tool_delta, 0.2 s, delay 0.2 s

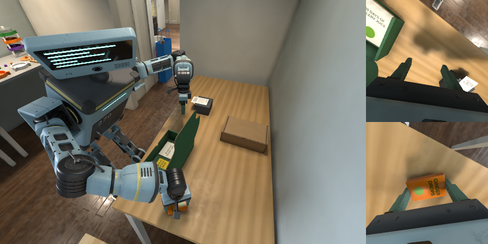R -23 763 303, 0 100 0, -96 0 -29, 85. L 6 626 819, 1 100 -1, 2 1 100, 74. Base. Camera 780, 0 67 74, 100 -1 0

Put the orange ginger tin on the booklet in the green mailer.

R510512461500500502498 L500500500 B500500500
